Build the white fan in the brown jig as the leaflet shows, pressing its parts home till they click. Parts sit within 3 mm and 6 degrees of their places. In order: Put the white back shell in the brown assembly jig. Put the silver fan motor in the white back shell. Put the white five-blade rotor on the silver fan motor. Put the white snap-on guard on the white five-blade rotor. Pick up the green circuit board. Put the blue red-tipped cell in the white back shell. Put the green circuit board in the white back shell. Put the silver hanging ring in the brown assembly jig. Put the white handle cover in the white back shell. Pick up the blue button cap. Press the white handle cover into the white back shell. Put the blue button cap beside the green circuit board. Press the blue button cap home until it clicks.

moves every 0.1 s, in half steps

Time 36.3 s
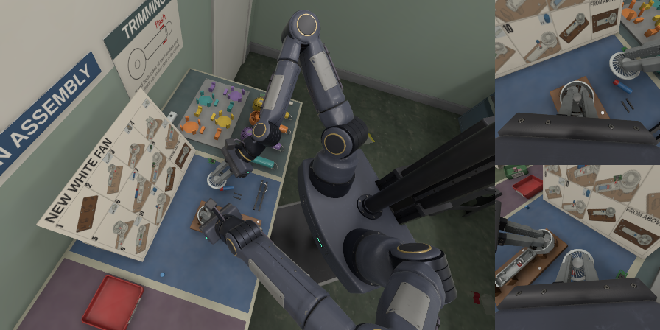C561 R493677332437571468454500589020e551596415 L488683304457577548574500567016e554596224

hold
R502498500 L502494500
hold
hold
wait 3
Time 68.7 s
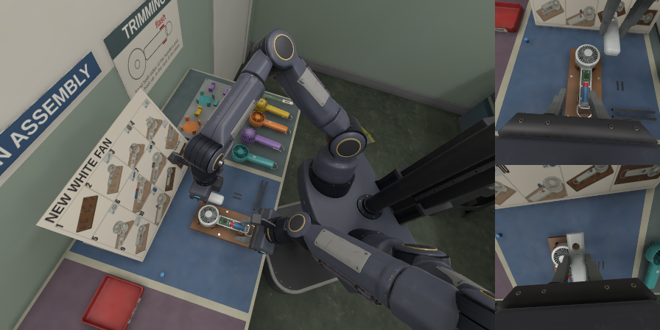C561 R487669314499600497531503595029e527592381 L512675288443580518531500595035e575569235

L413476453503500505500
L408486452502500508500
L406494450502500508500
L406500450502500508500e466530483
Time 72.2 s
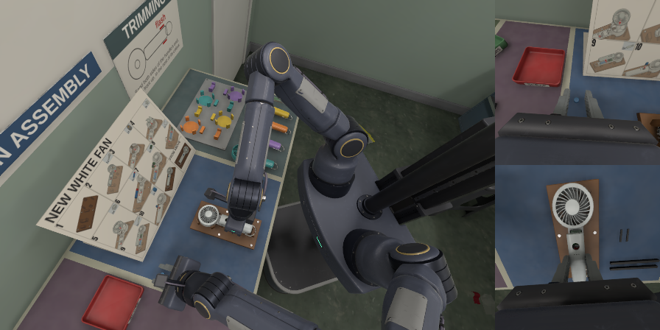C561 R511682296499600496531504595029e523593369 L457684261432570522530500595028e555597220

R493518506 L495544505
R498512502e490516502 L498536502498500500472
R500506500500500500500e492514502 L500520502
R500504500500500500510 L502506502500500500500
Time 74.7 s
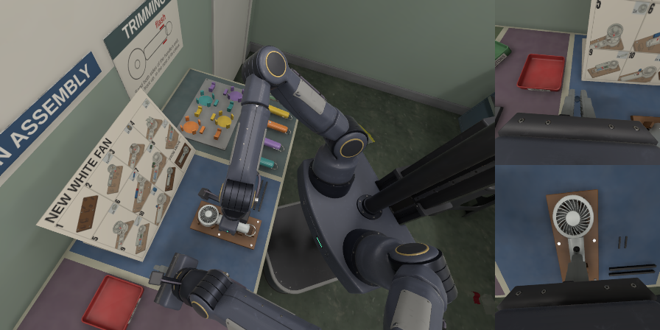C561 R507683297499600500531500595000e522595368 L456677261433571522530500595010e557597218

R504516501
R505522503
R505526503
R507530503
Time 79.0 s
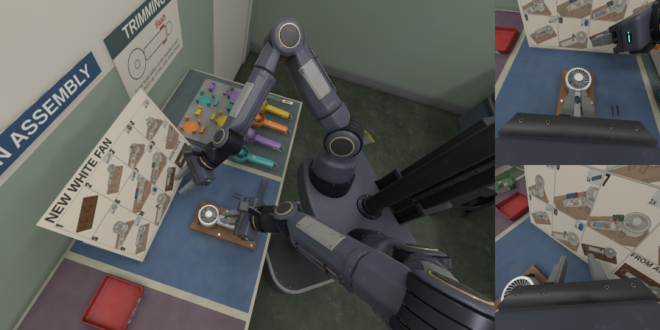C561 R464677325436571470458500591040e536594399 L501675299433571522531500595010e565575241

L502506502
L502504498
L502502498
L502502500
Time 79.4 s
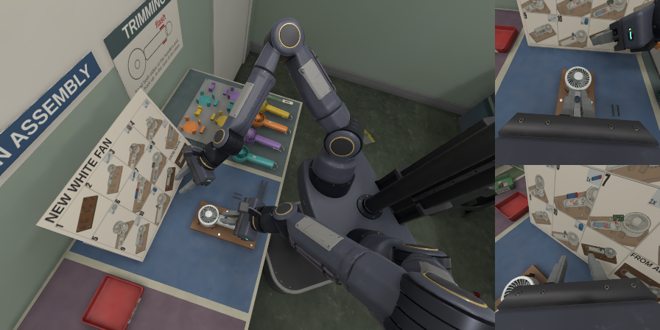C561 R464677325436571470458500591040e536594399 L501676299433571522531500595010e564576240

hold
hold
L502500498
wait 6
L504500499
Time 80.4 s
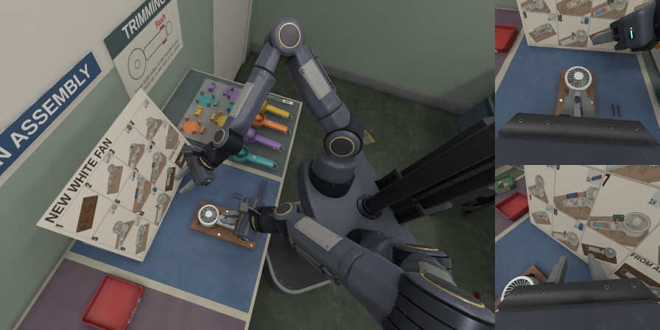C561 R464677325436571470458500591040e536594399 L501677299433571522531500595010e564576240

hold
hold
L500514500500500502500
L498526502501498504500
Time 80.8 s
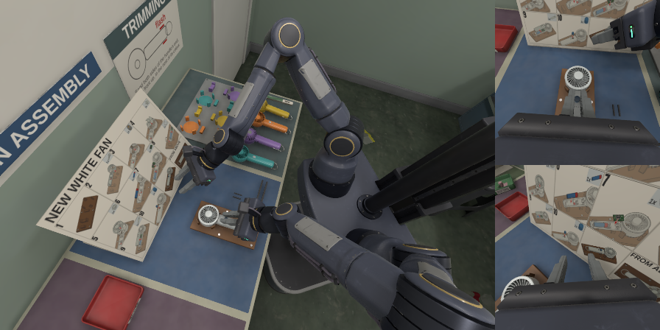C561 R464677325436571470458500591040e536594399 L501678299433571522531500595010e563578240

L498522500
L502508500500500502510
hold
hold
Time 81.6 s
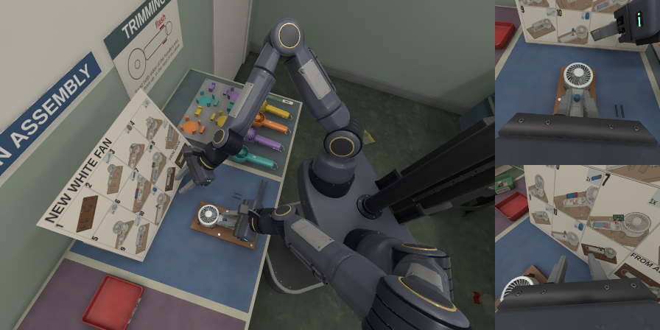C561 R464677325436571470458500591040e536594399 L500681300431570521530500595020e559581240

L502488500
L502480500
hold
L504494497500500498480
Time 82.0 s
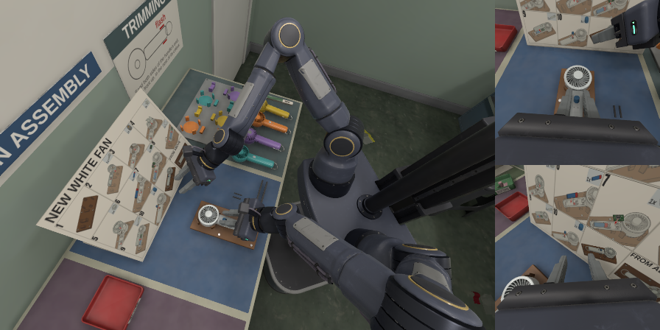C561 R464677325436571470458500591040e536594399 L500679300431570521530500595020e561579240

hold
L504498499500500498500
L504502499
hold
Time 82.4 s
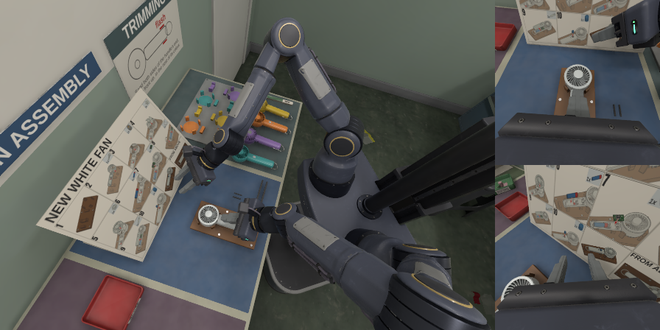C561 R464677325436571470458500591040e536594399 L501679299433571521530500595000e562578240

L502502498
L502502500
L502504500
L502506500
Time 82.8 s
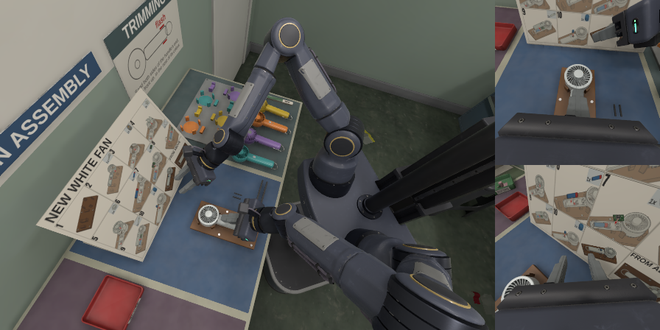C561 R464677325436571470458500591040e536594399 L501679299432571521530500595000e562579240

L504514499500500498500
L504522499499500496500
L506528499
L505534497499500494500
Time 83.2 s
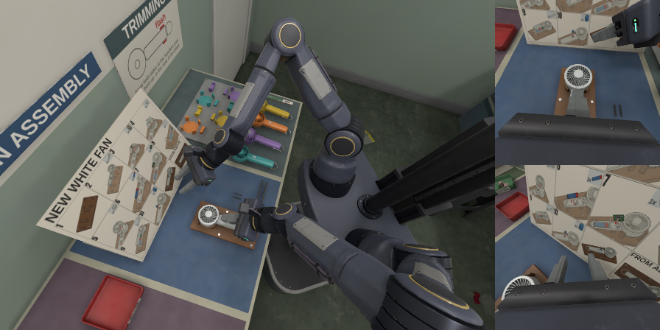C561 R464677325436571470458500591040e536594399 L501679299432570521530501595000e561579240

L507538496498500492500
L507540496
hold
hold
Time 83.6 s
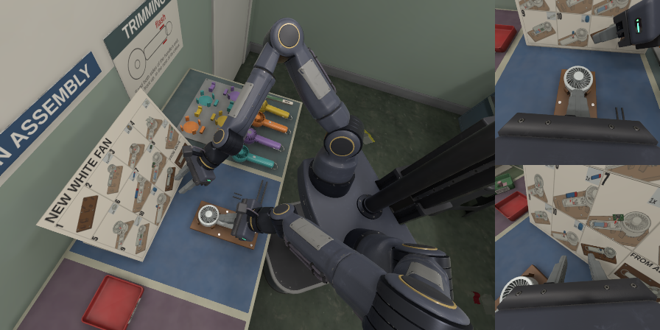C561 R464677325436571470458500591040e536594399 L499681300431569521530501595000e559581240

L522520496
L522510496500500490500
L520500496501502494500
L520488496499502496500
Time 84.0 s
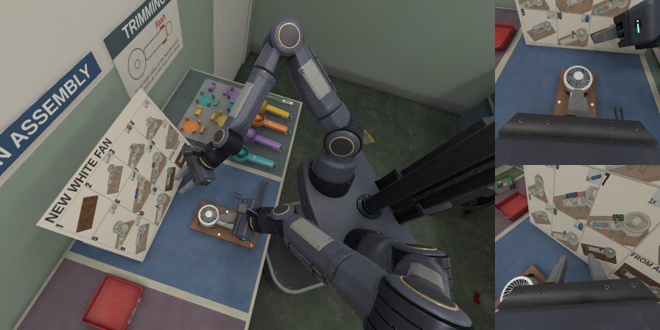C561 R464677325436571470458500591040e536594399 L500680300431569522530500595000e560580239

L517470494
L519452494499500496540
L542444487500500498540
L567446478500500500540
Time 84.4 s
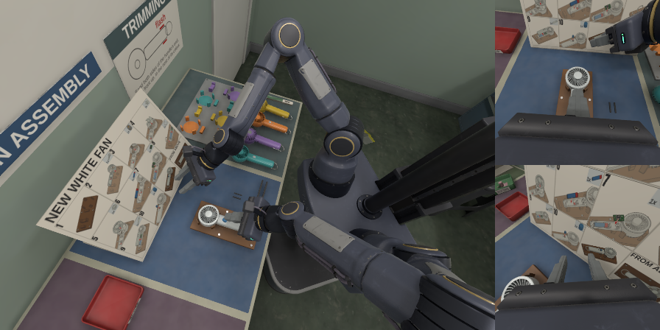C561 R464677325436571470458500591040e536594399 L505671298433571522530500595000e570572239

L580452473500500500540
L582458473500500500540
L569468477
L550478483
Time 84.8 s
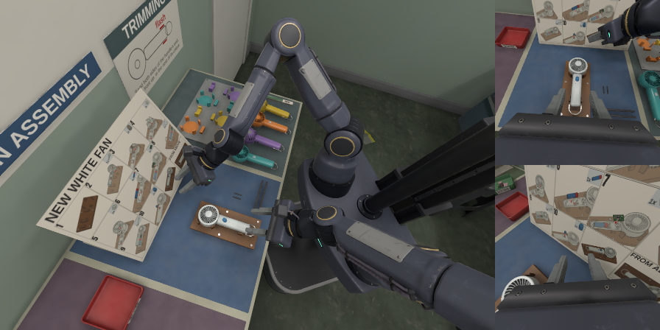C561 R464677325436571470458500591040e536594399 L521662293432570522530500595050e588563235

L529486490
hold
hold
hold
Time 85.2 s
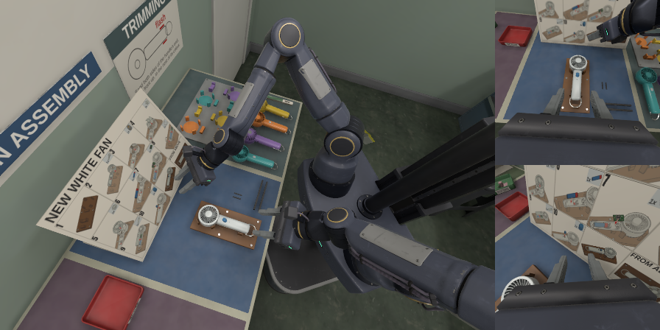C561 R464677325436571470458500591040e536594399 L525661292433571522531500595050e592561234

L483512506496500493500
L464524512495500485474
L444536518494500479500
L435540520490498473500
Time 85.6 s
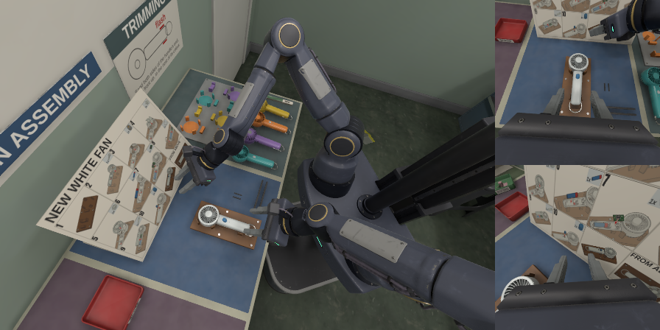C561 R464677325436571470458500591040e536594399 L517665294440578519530500595050e584563238

L427544523490500471500
L431542523490500473500
L446536515493500477500
L464524512494500483500
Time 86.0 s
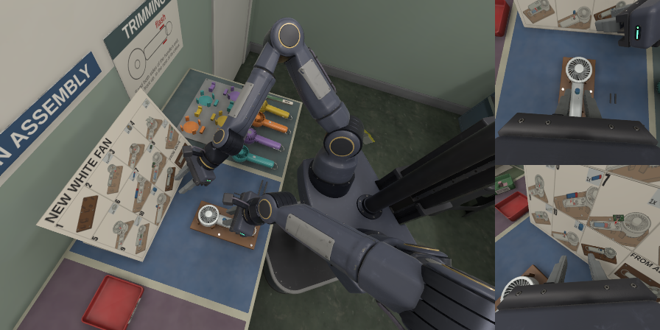C561 R464677325436571470458500591040e536594399 L502674299457589513530500595024e566574242

L483514506
L496506503
hold
hold
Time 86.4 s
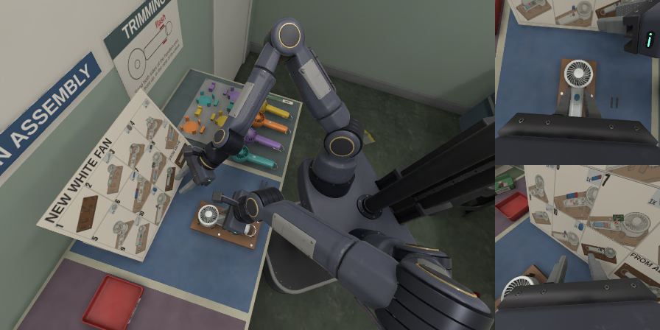C561 R464677325436571470458500591040e536594399 L500677300460591512530501595024e563577243

L502500498
hold
hold
hold
L502506500499500494496
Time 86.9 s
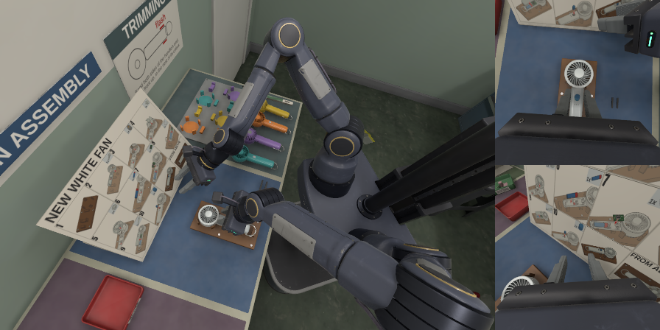C561 R464677325436571470458500591040e536594399 L500677299460591512530501595024e563577243

L502514500498500490500
L502520500500500492500
L502518500
L502512500
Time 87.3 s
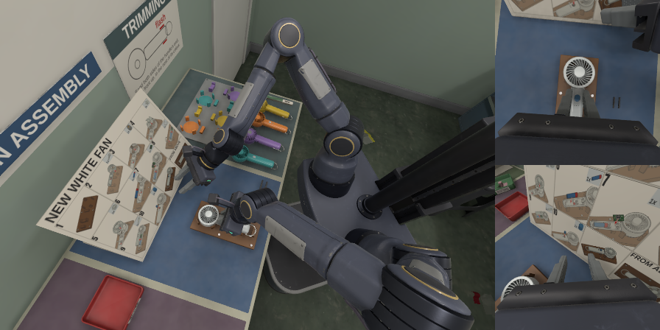C561 R464677325436571470458500591040e536594399 L499681300465593512530499595020e560580243

L504508499
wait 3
L502498500500500500480
hold
hold
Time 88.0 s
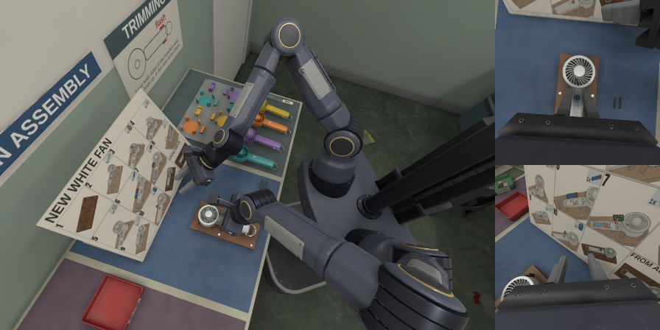C561 R464677325436571470458500591040e536594399 L500682300465593512530499595020e559580243

hold
hold
hold
L502496498
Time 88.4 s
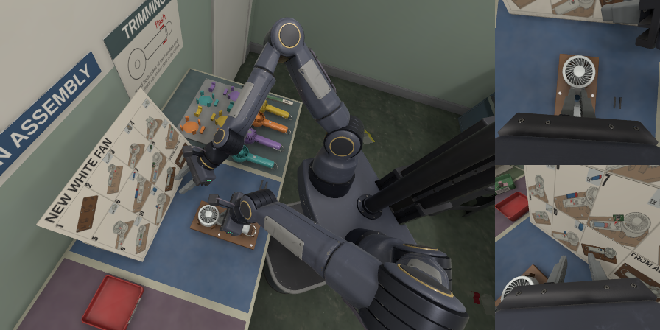C561 R464677325436571470458500591040e536594399 L500682300465593512530499595010e559580243

L502492498
L502490498501500506500
L502490498504500518500
L502490500507500525500
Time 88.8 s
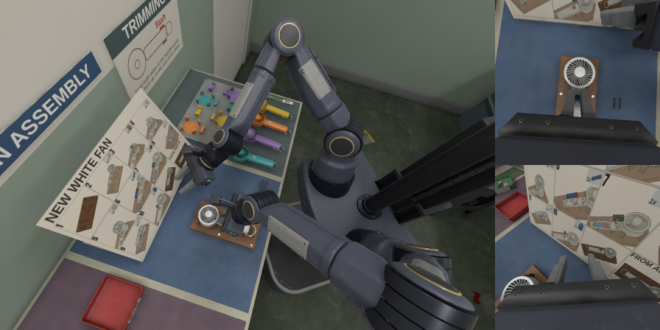C561 R464677325436571470458500591040e536594399 L499680299460591513530500595010e561578244

L504490499508500529500
L505494497508500529500e526472537
L508498498509500525500
L505500497509500523500
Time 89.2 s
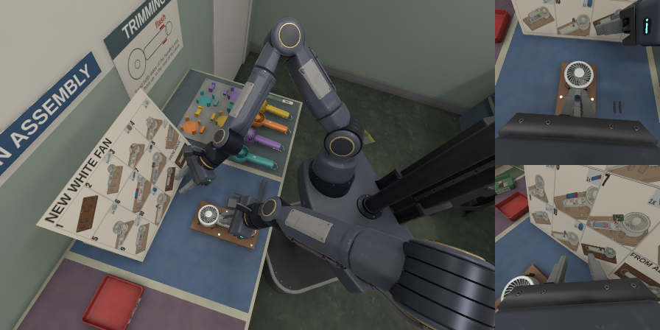C561 R464677325436571470458500591040e536594399 L500679299442580518530500595010e566572250

L504498497507500523500
L502498500509500525500
L502496502509500525500
L502496502508500519500
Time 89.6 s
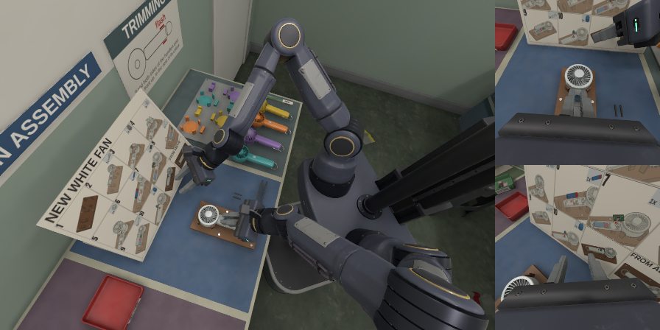C561 R464677325436571470458500591040e536594399 L501679299430568522530500595010e561579241

hold
hold
L502500500
hold
hold
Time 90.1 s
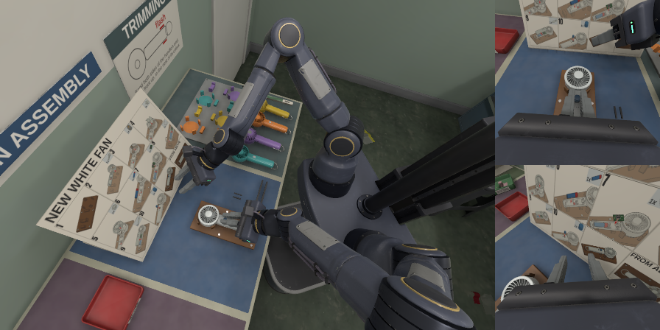C561 R464677325436571470458500591040e536594399 L501679299427565523530500595010e560580239

L502498500500500502500
L504500499499500506500
L504500499500500510500
L502500500502500508500
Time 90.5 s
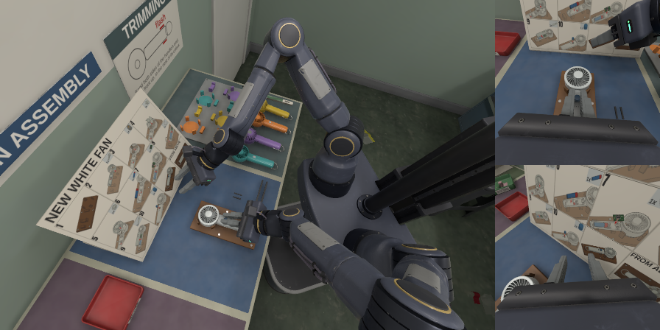C561 R464677325436571470458500591040e536594399 L501680299424561523530501595010e559582239

L502502498
L502504498500500502500
L502506500
L502506500
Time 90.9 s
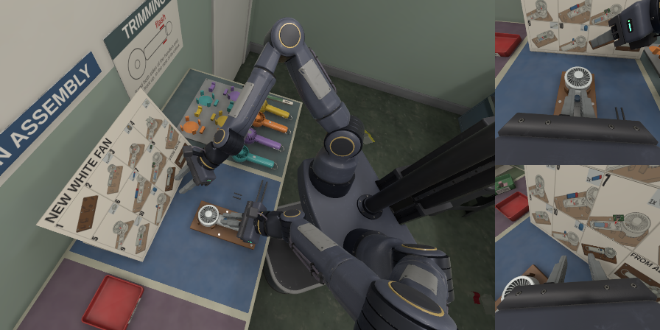C561 R464677325436571470458500591040e536594399 L501680299423559523530501595010e557584238

L502508500500500498510
hold
L502508500502500498500
hold
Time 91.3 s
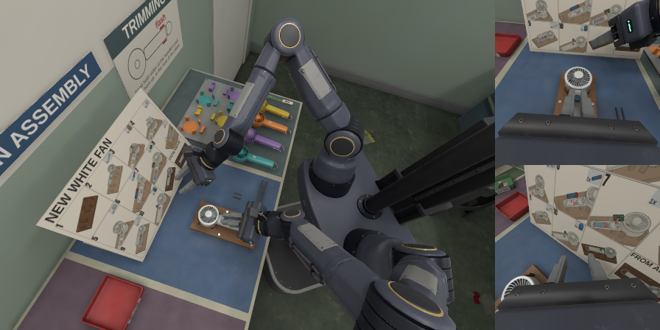C561 R464677325436571470458500591040e536594399 L501681299423560524530501595017e557584238

hold
hold
hold
hold
hold
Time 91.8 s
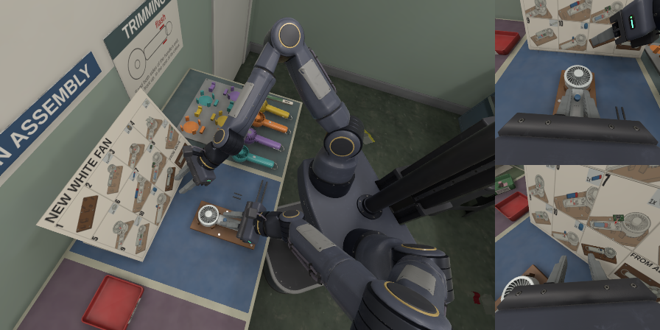C561 R464677325436571470458500591040e536594399 L501681299424560524530500595020e557584238

L502488500
L502480500
L502486500499500496500
L502496500496502491480
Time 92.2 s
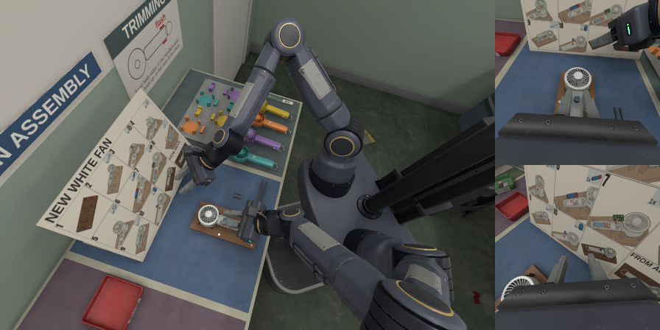C561 R464677325436571470458500591040e536594399 L501679299425562523530500595020e559582238

L500498500496502489500
L500498500498500490500
L502500500
L502502498500500498500
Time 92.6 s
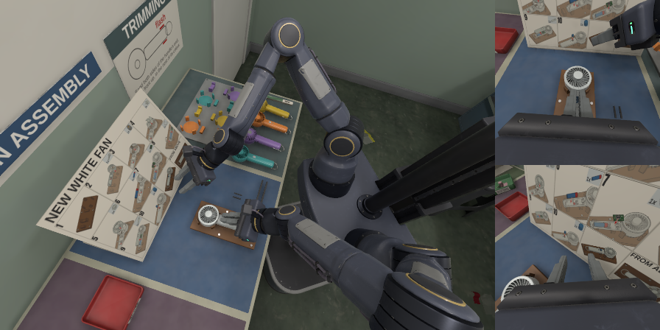C561 R464677325436571470458500591040e536594399 L501679300429567523530500595000e561579240

hold
L502502500
hold
L502504500
